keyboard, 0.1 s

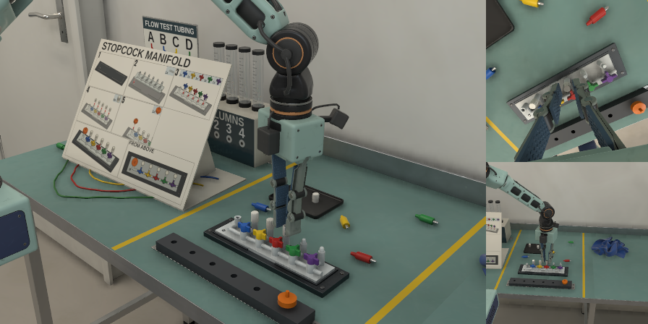R 68 448 796, -1 100 0, 53 1 -85, 22. Base. Camera 520, 0 40 92, 100 1 0

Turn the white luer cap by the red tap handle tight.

> r3 q6
